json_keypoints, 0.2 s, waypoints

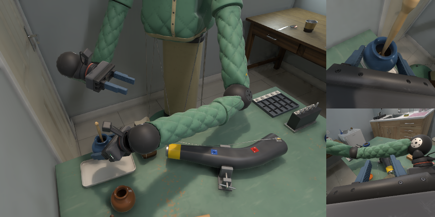R 719 100 319, -10 97 -23, 99 11 0, 50. L 859 59 145, -1 -82 -57, -100 1 0, 78. Camera 1201 445 719, -69 -31 -65, -40 92 -2
{"right": {"points": [731.5, -16.6, 346.3, 684.3, 96.0, 319.1, 754.0, 103.4, 319.4]}, "left": {"points": [859.9, 157.7, 213.2, 810.0, 59.4, 145.0, 908.3, 58.8, 144.7]}}

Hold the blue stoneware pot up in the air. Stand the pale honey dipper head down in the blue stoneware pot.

{"right": {"points": [732.5, -16.2, 346.0, 685.0, 96.2, 319.0, 754.8, 103.9, 319.2]}, "left": {"points": [869.9, 134.0, 180.0, 818.9, 38.5, 111.9, 907.0, 32.6, 111.5]}}
